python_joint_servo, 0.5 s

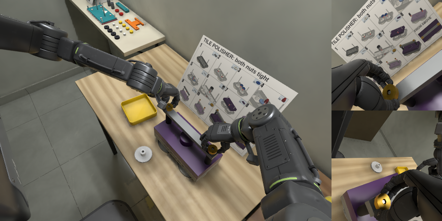R joints 61 26 -86 62 109 -67 -96, 505 -99 172, 4 -1 -100, -49 87 -3, 26, tips 14 21 105, 21 60 106, 5 59 105, -8 35 48, -18 35 43. L joints 40 35 -72 101 14 -72 73, 498 113 172, -4 0 -100, -100 -7 4, 26, tips 14 -20 104, 21 -58 106, 6 -60 105, -8 -36 47, -18 -35 43. Torso joints 941. Base. Camera 213 -239 724, 38 49 -79, 80 -60 0
right.servo_j([1.060, 0.460, -1.500, 1.077, 1.898, -1.173, -1.682])
right.gripper.move(0.026)
right.move_thumb(0.014, 0.021, 0.105)
right.move_index(0.021, 0.060, 0.106)
right.move_middle(0.005, 0.059, 0.105)
right.move_ring(-0.008, 0.035, 0.048)
right.move_little(-0.018, 0.035, 0.043)
left.servo_j([0.689, 0.608, -1.257, 1.769, 0.253, -1.255, 1.270])
left.gripper.move(0.026)
left.move_thumb(0.014, -0.020, 0.104)
left.move_index(0.021, -0.058, 0.106)
left.move_middle(0.006, -0.060, 0.105)
left.move_ring(-0.008, -0.036, 0.047)
left.move_little(-0.018, -0.035, 0.043)
torso.move(0.941)
base.move(0.000, 0.000, 0.000)

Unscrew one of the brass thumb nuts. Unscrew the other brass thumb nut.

right.servo_j([0.980, 0.727, -1.561, 1.598, 1.128, -0.545, -0.106])
right.gripper.move(0.036)
right.move_thumb(0.012, 0.015, 0.105)
right.move_index(0.020, 0.064, 0.106)
right.move_middle(0.005, 0.064, 0.105)
right.move_ring(-0.008, 0.034, 0.051)
right.move_little(-0.018, 0.033, 0.047)
left.servo_j([0.974, 0.745, -1.529, 1.582, 1.242, -0.619, -0.159])
left.gripper.move(0.037)
left.move_thumb(0.013, -0.015, 0.104)
left.move_index(0.020, -0.064, 0.105)
left.move_middle(0.006, -0.065, 0.105)
left.move_ring(-0.008, -0.033, 0.051)
left.move_little(-0.017, -0.033, 0.046)
